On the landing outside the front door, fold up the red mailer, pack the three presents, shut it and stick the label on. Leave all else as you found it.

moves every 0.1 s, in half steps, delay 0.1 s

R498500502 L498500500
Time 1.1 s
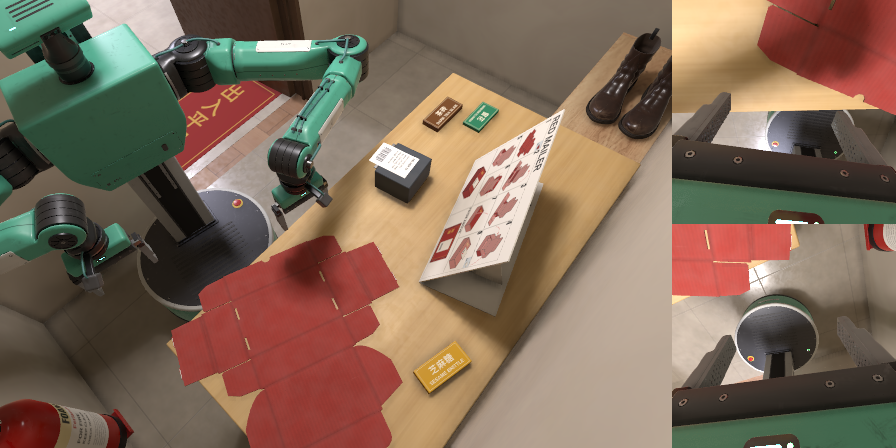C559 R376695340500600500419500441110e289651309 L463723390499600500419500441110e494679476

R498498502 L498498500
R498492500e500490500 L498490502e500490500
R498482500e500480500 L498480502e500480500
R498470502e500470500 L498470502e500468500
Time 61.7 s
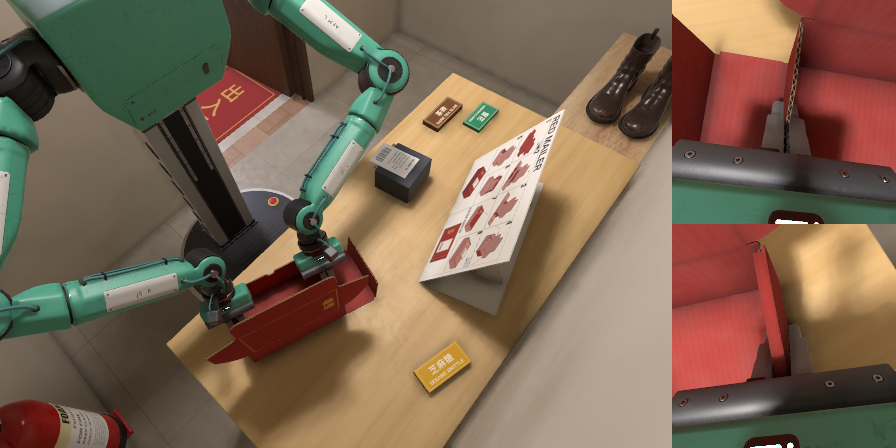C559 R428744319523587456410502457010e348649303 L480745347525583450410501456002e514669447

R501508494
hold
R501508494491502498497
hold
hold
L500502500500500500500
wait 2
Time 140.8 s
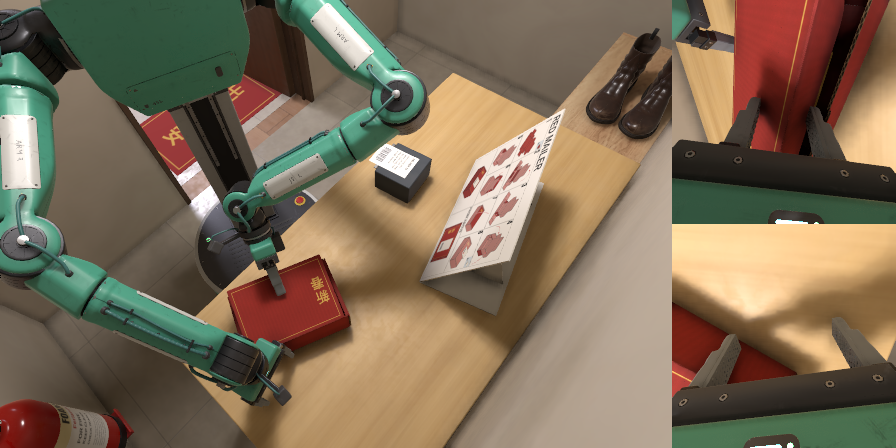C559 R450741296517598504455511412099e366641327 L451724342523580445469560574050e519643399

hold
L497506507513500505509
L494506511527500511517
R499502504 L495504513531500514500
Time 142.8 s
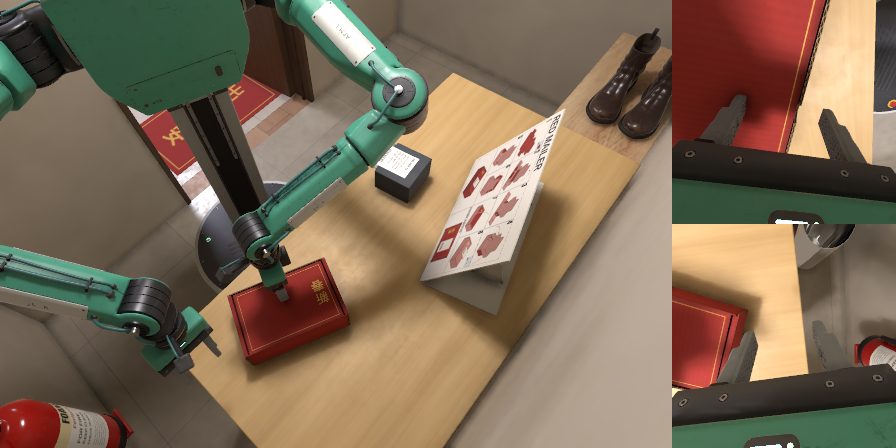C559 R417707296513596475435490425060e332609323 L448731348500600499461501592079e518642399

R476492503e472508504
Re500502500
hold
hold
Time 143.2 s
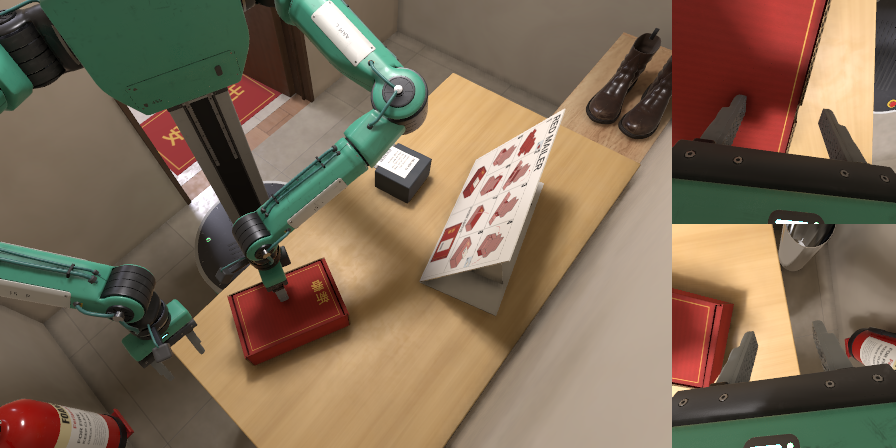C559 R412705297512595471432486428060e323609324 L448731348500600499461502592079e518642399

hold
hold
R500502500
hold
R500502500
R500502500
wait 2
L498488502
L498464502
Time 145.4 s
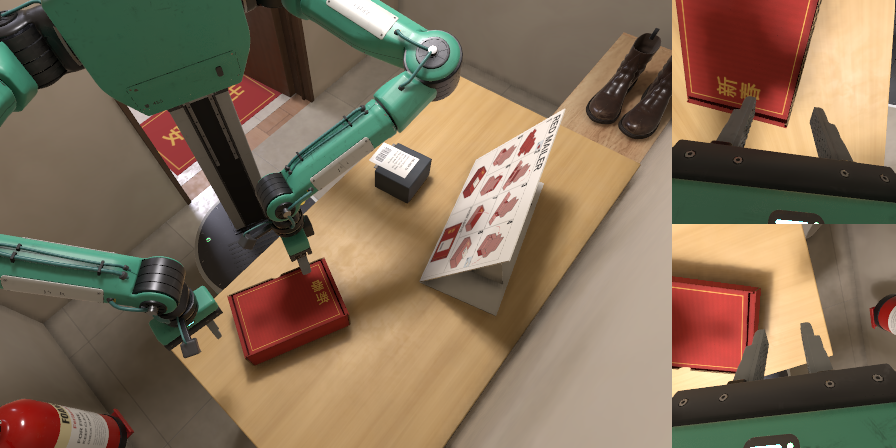C559 R424705310503599490421496439036e340611322 L469719359508598484461518590060e538632417

R533500542517514503500 L595498552477498486500
R512502518506506501500 L595498552477496488493e551490600
L593496554477496488500
R498500500 L593496554477498486493
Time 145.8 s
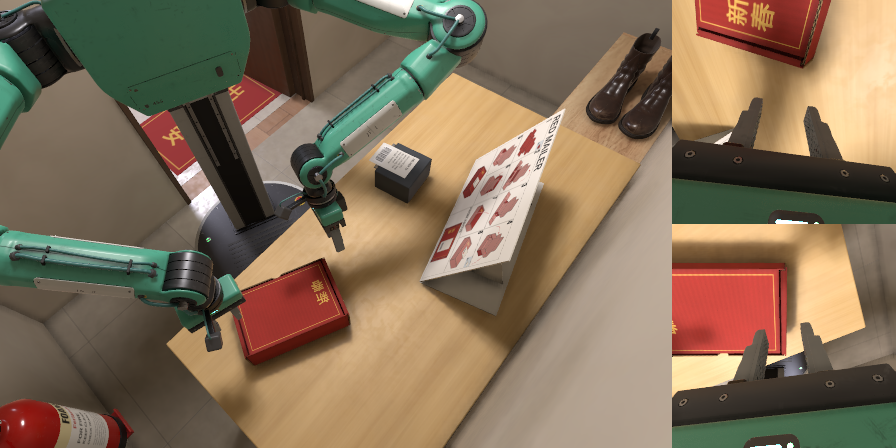C559 R430705317500600500415500447036e344613322 L488718370517593467461537585046e550630439

L591496557477498486500
L586496562477498486496
L569498576475496487500e518500627
L549498588475496487500e507504623
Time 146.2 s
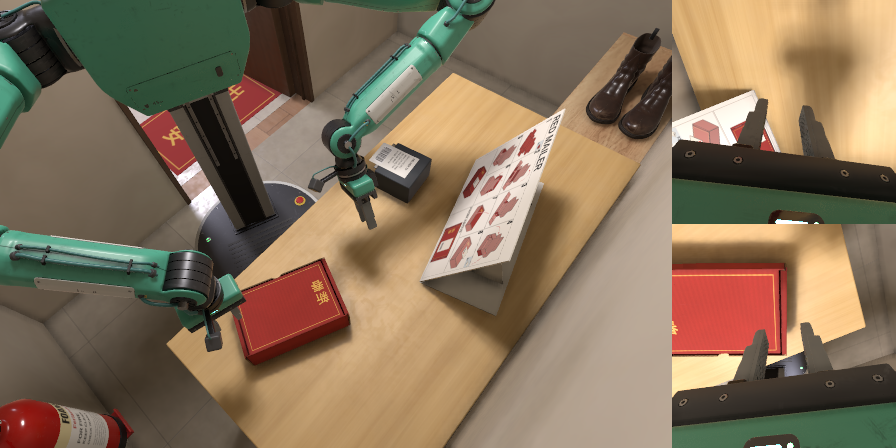C559 R430705317500600500415500447036e344613322 L505717380525586455464552578035e555630459

L524498597475498487500e500506616
L507498601475498487500
L493498604475498489500
L491498604477498488500e482508600
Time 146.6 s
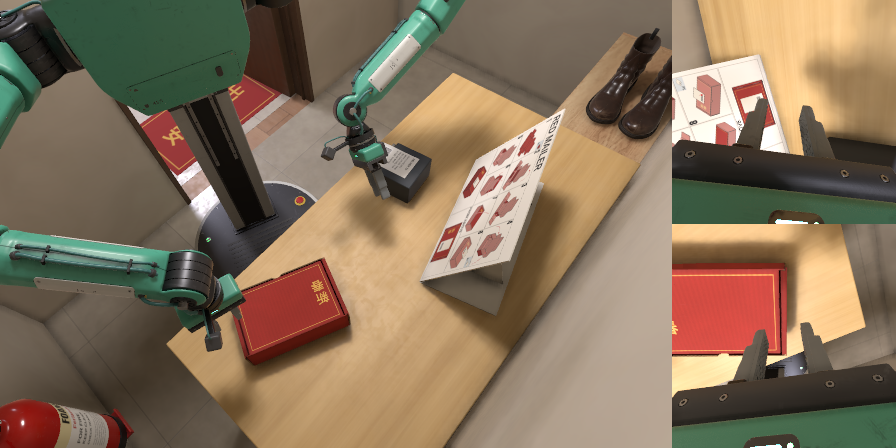C559 R430705317500600500415500447036e344613322 L511716399533574441468568566035e556631484

L489498602477498488500e481502596
L491498604477498488500
L489498604475500489500
L489498602475500489500
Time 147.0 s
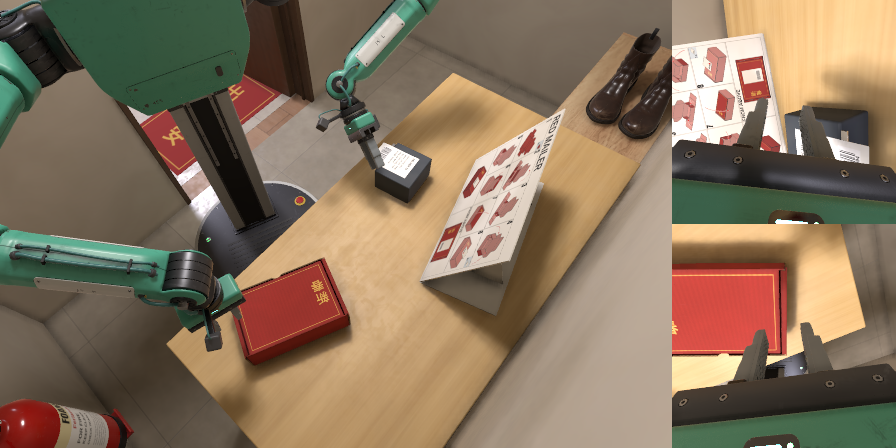C559 R430705317500600500415500447036e344613322 L510715424539559429473581552035e551630506

L489498602477498488500e486496540
L491498604477498488500
L487498607477498488500
L488496601477500488500
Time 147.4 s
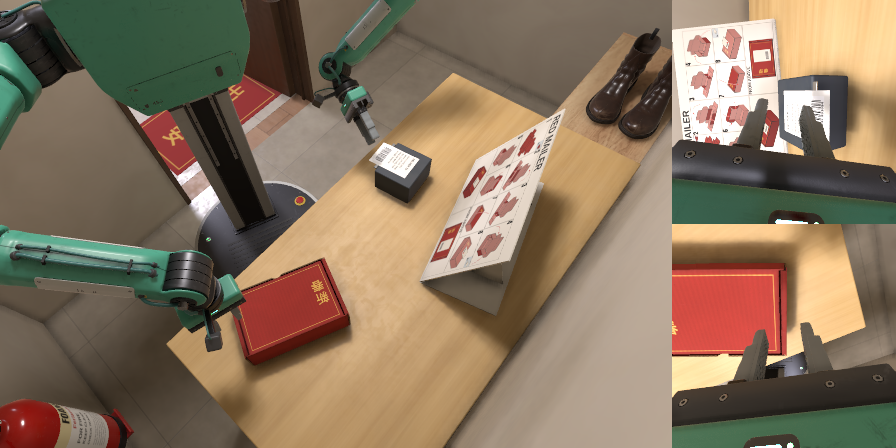C559 R430705317500600500415500447036e344613322 L508715443543545422479589540035e549630512

L493498563484500493500e493516508
hold
hold
L498502498
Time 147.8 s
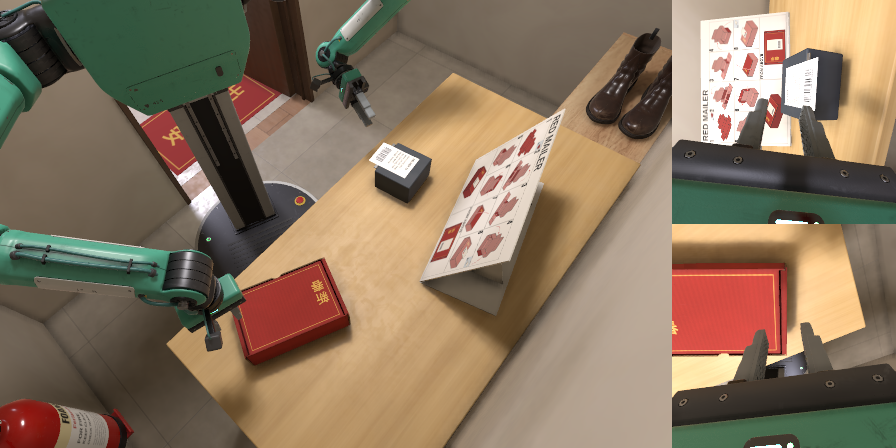C559 R430705317500600500415500447036e344613322 L507714457545534418483594530035e548632513

L498508498500500498497
L501532487491498494500
L505560474481498490497
L507572466477500488500
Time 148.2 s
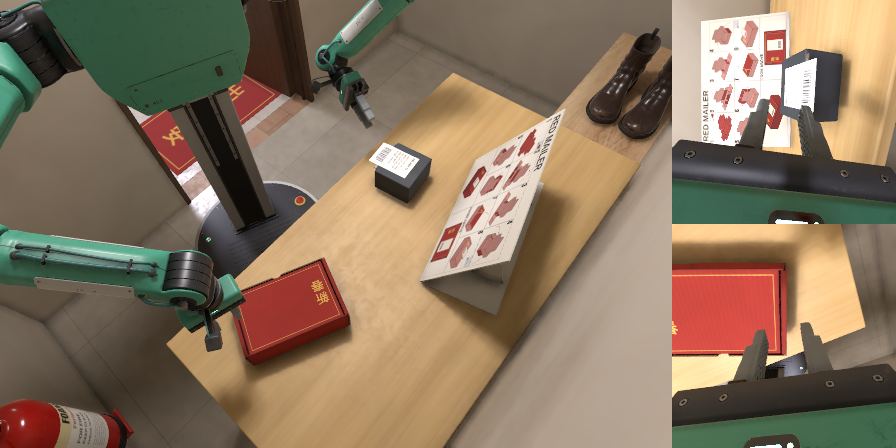C559 R430705317500600500415500447036e344613322 L507716455546531417485595527032e548636512

L509566463479500488497
L511544465486498491500
L515522464491498494500
L519508463493500495500
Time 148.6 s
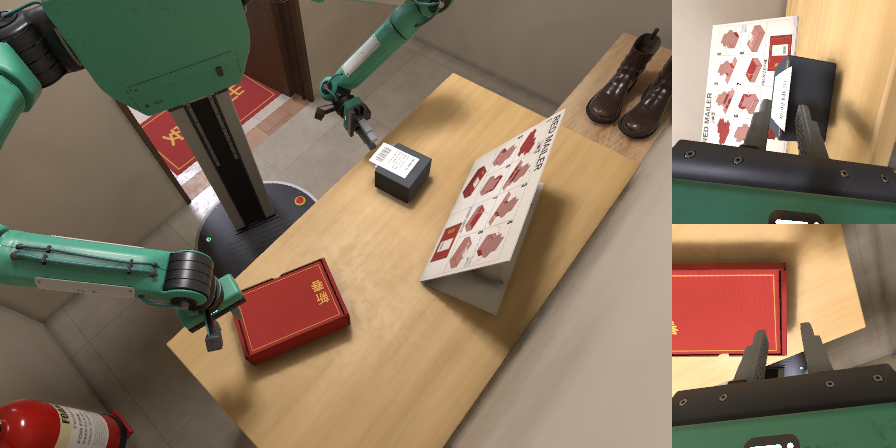C559 R430705317500600500415500447036e344613322 L509729447548514414493599512026e546655503

L519504465495500497500
L512502479
L505500493500500500497
L498500502500500500500
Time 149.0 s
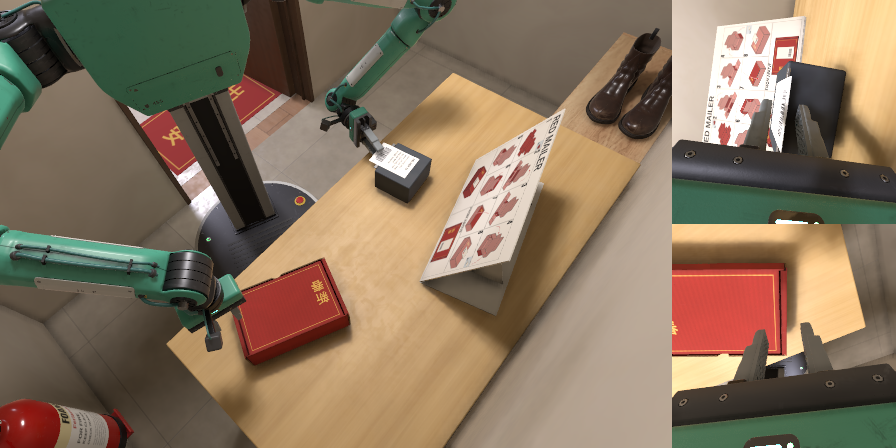C559 R430705317500600500415500447036e344613322 L513730441549511413494599509026e546655502

L498502502500500500488
hold
L498500500500500500488
hold
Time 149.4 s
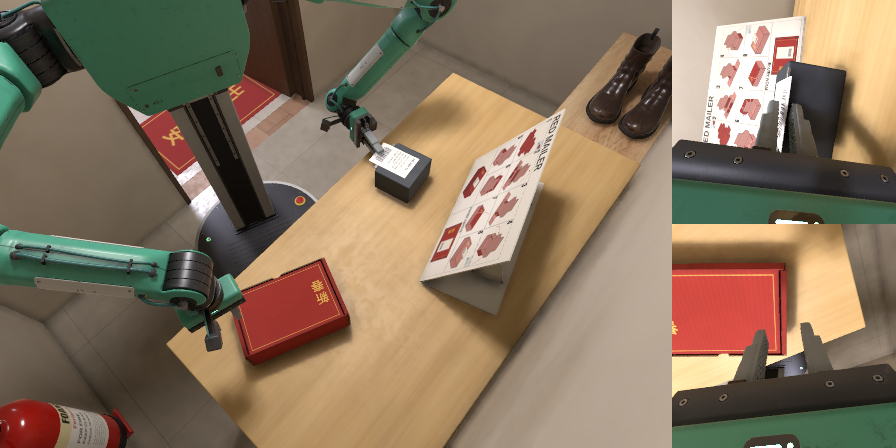C559 R430705317500600500415500447036e344613322 L513730441549511413494599510012e546655502

hold
hold
R500502502 L495486507
R502504502500502500500 L490464512
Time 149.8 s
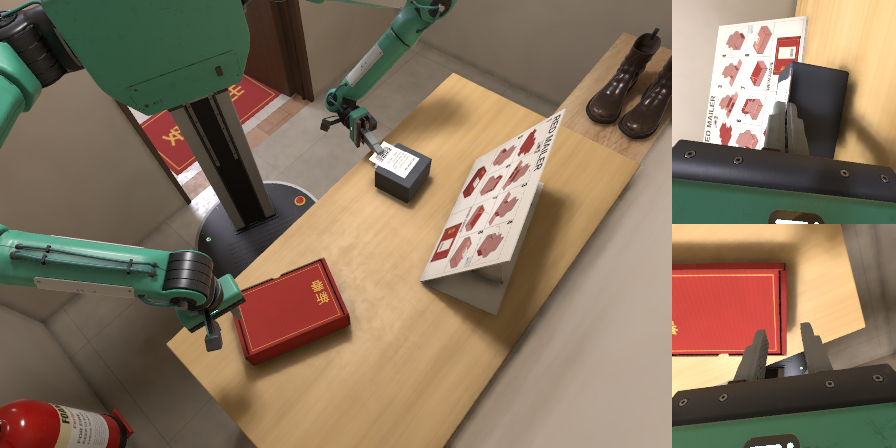C559 R430705317500600500415500447036e344613322 L513729441549510413495599509000e546654502

R502504502500504500500 L479438508502502502500
R502504502500504500500 L466426495502504502500
R504504501500504500500e508498500 L453446459502510500500
R504506501500504500500e508498500 L443476424500514500500
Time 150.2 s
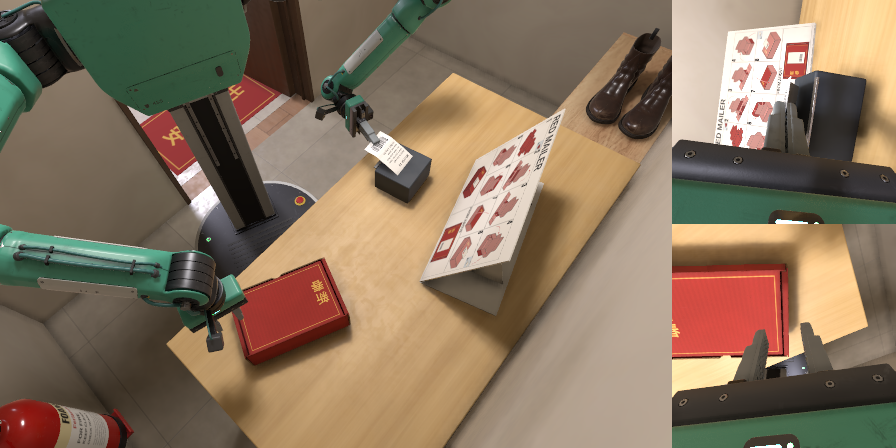C559 R431706317500600500414500449036e346614322 L508717441547513413494599511000e547647505

R504506499500504500500e508498500 L439496404500516500500
R504506501500504500500 L439500402500516500500
R502504502500504500500 L439500404500514500500
R503504504500504500500 L439502404500514500500e493552438
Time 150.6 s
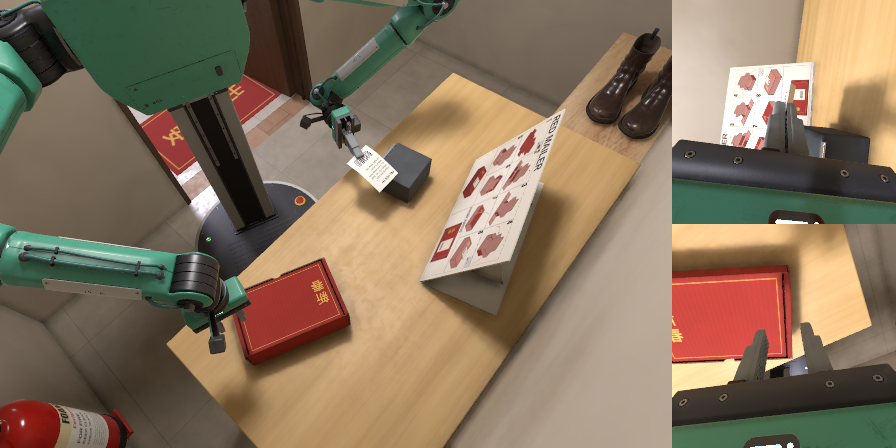C559 R432707317499600500413499451036e347613322 L496715421537513408495599512000e546658496

R504504501500504498500 L439502404500516500500e492548430
R504506501500504498500 L439500404500516500500e490544431
R504506501500504500500 L439500404500516500500e486542431
R505506503500504500500 L438500407500516500500e483540428
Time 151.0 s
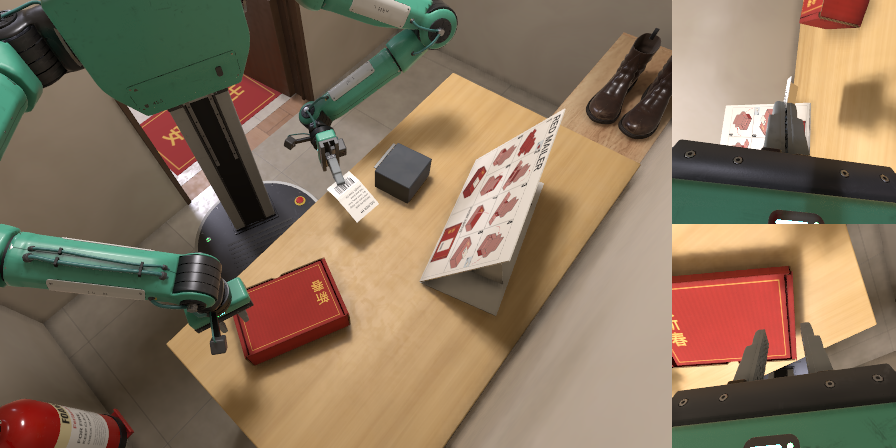C559 R433707317500600500411500454036e348614322 L483715401527512405496599512000e544668481

R505504503500504500500 L440502406500516500500e481536426
R502504502500504500500 L439500404500516500500e478532425
R502504502500504500500 L438500407500516500500e477528421
R504506501500504500500 L440500406500514500500e475524419
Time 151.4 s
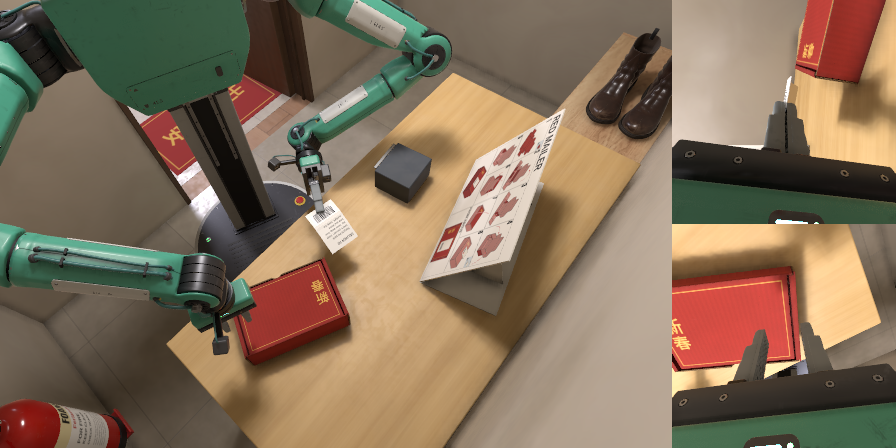C559 R434708317500600500410500456036e349615322 L470716381517512402498599512000e539675465

R504504501500504500500 L440500406502514500500e473520420
R504504501500504500500 L440500406502516500500e472516422
R504504501498504500500 L438502407500516500500e470512423
R504504501498504500500 L440502406500516500500e467508421
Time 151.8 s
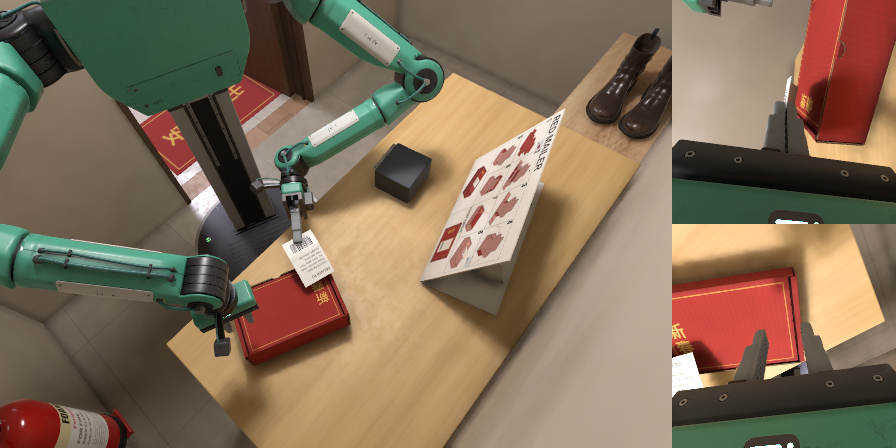C559 R435709317499600500409500459036e351615322 L458716361506512401499599512000e533679449

R504504501500504498500 L440500406500516500500e465504421
R502506502 L443500414500514500500e467502427
R502502502500502500500 L462500447
L486500482502504500500
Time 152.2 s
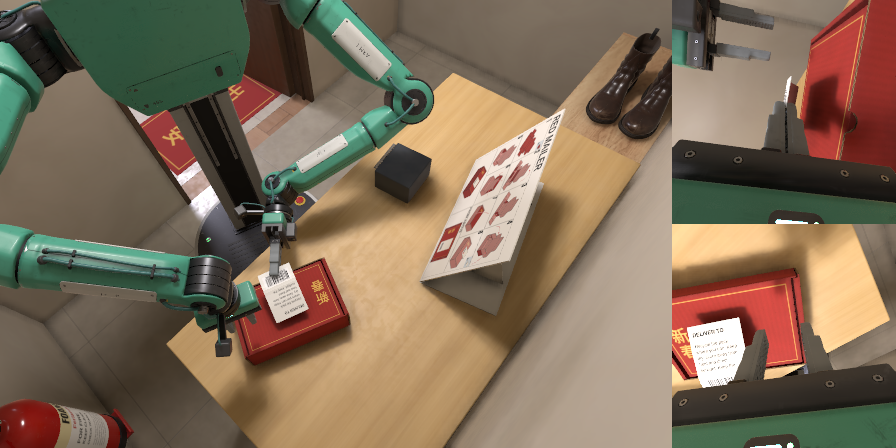C559 R436710317500600500408500461036e352616322 L446716342496512401500599512000e526680435

hold
hold
hold
R498502500
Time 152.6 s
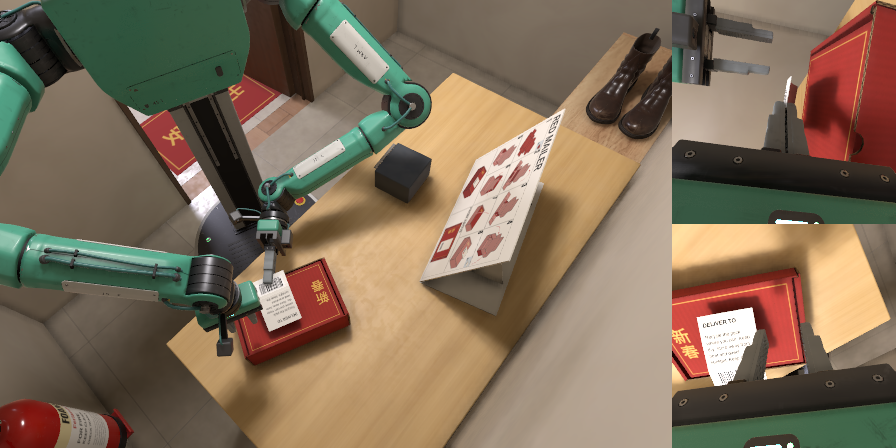C559 R436710317500600500408500462036e352616322 L445716341495513401500599513000e526679435

hold
R496502503
hold
hold
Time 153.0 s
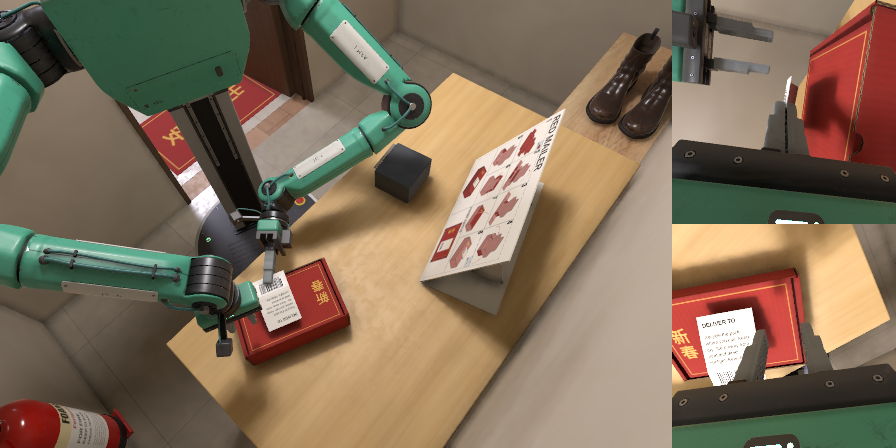C559 R436710317500600500408500462036e351616322 L445716341495513401501599513000e526679435

hold
R524512507 L498514500
R546524515 L498526500502500500500
R559530518 L500532500
R557530517 L500530500502500502500
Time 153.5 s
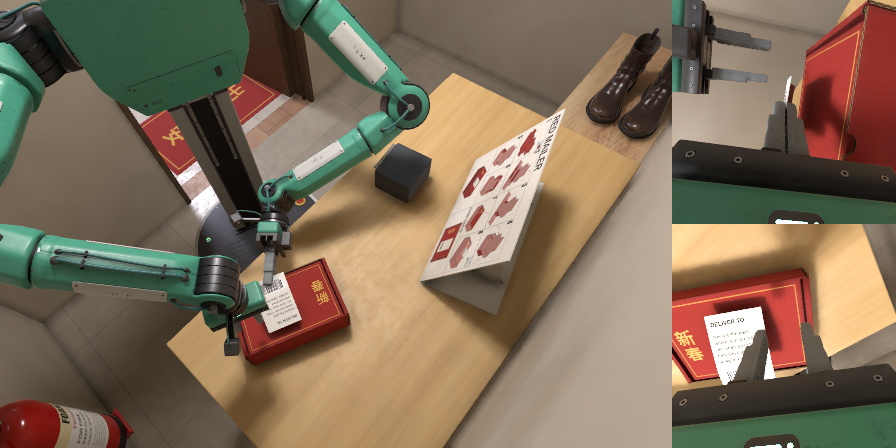C559 R442713319499600500408500462036e359620323 L445719341495514401501599514000e525681435

R555530517e562520514 L498532500504500501500
R550528516 L498530500504500499500
R533516512 L498520502
R511508506 L498508502
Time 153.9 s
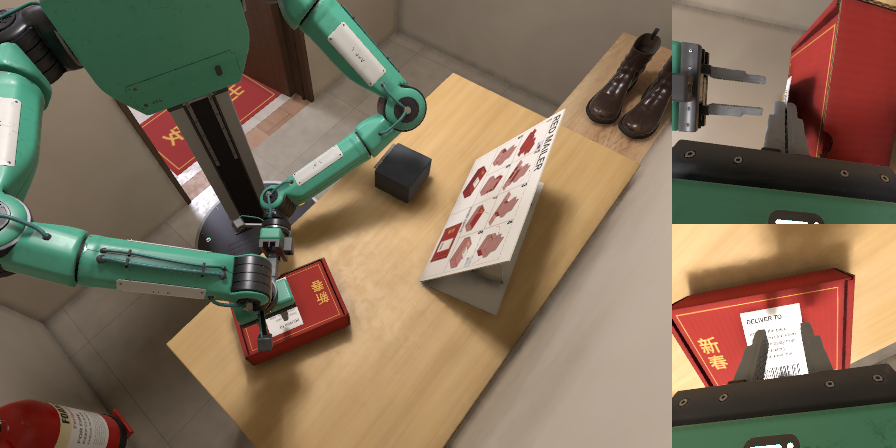C559 R453719322499600500408499462036e370624325 L445725341495516401501599516000e523682435

hold
hold
hold
hold
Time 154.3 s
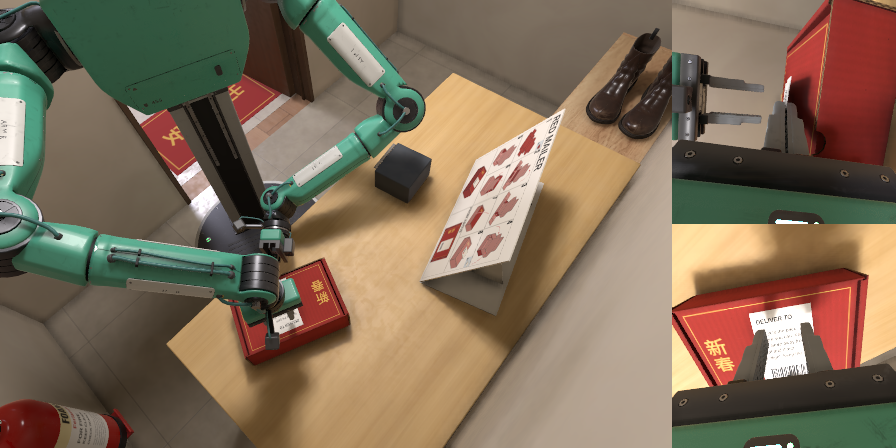C559 R454719322500600500408500462036e370624325 L445725341495516401501599516000e523682435

R500500502
hold
hold
R498500502
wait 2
R498530500
R498558500
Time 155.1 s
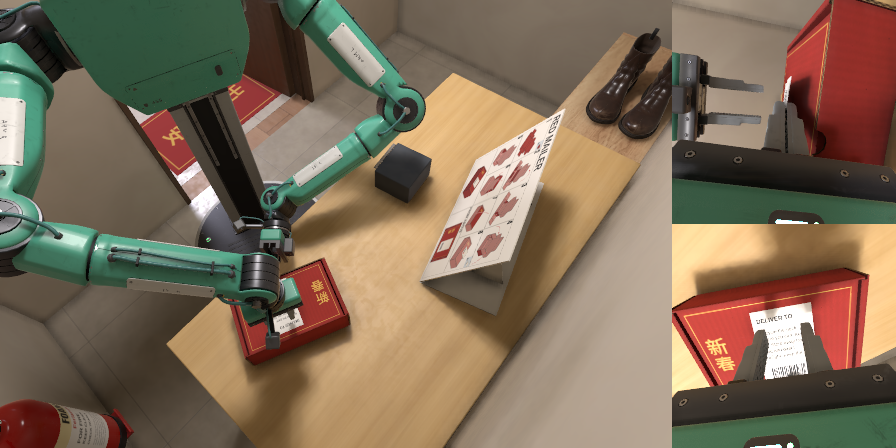C559 R454719322500600500408500462036e370624325 L445725341495516401501599516000e523682435

R498556502
R500530502
R499518504
R498520502 L498500502500500500510
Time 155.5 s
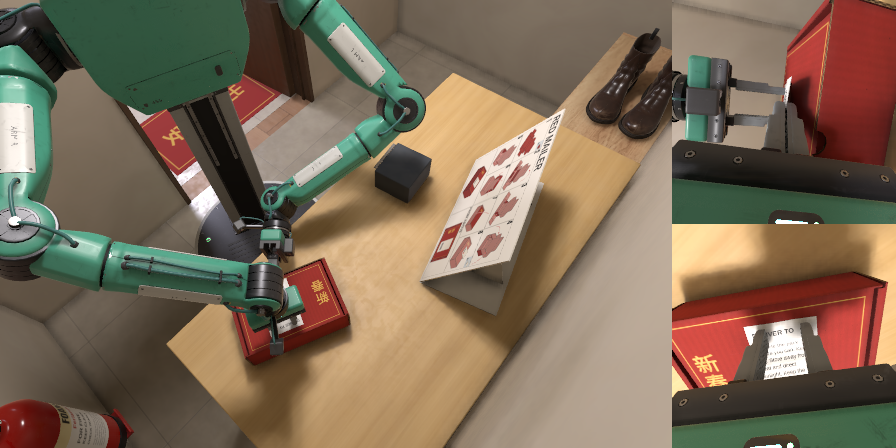C559 R454728322500600500408500462035e371630326 L445725341495516401500599516000e523682435

R498520502 L498500502500500500508
R498518502 L498498502
L498498500500500500507
L501498504
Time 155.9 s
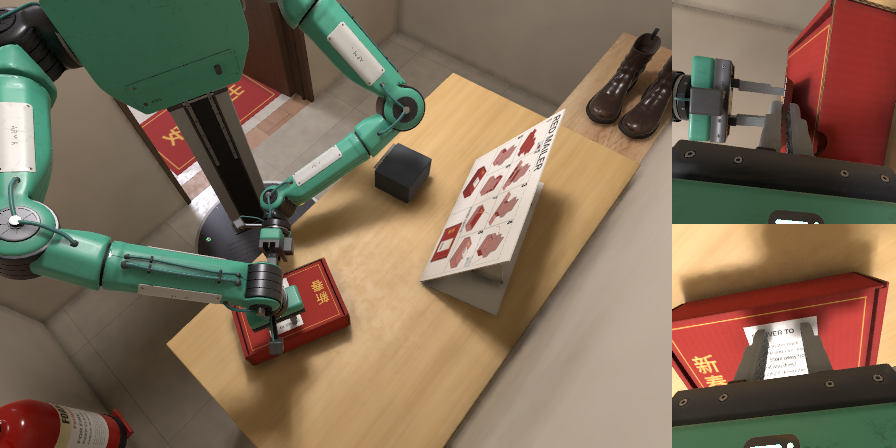C559 R454728322500600500408500462035e371630326 L445725341495516401500599516006e523682435

L502496528
R497516505 L509496553502500500512e524496528
R493502516e500492498 L534490554504500499500e542478536
R488490529 L563482538506500499512e556458542
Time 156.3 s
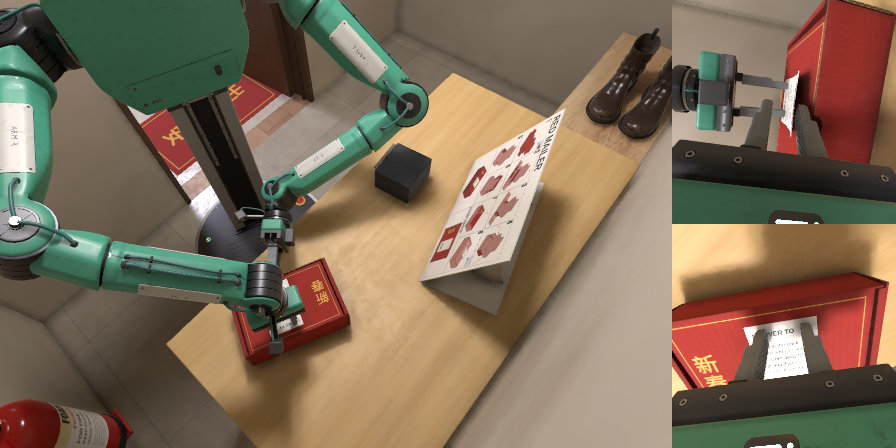C559 R454728323500600500408500462036e371630326 L448724349495517402500598517025e528681440

R483492544 L579478528508500498500e561446549
R479502547 L580480530510502500513e560442551
R485516534 L580478530508502500500e556438554
R492522512 L575480527508500498500e547442551
